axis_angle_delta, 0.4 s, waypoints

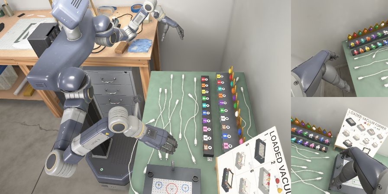R 443 -350 260, 4 25 -97, 99 -17 0, 96, tips 15 -12 123, 21 106 124, 4 106 125, -13 107 122, -28 104 102. L 443 350 262, 4 -25 -97, -99 -17 0, 96, tips 15 12 123, 21 -106 124, 4 -106 125, -13 -107 122, -28 -104 102. Base. Camera 533 -791 1032, -18 64 -74, 98 15 -11

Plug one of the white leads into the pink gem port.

right position: 0.0 0.0 -0.1; rotation: -0.22 0.97 0.12 0.1
left position: 0.0 0.0 -0.1; rotation: -0.17 0.98 0.08 0.1; gripper: 8.0; index: -0.5 0.0 0.0; middle: 0.1 5.2 -2.4; ring: 0.1 4.8 -1.4; little: 0.4 3.4 0.4
base: 0.0 0.0 0.0
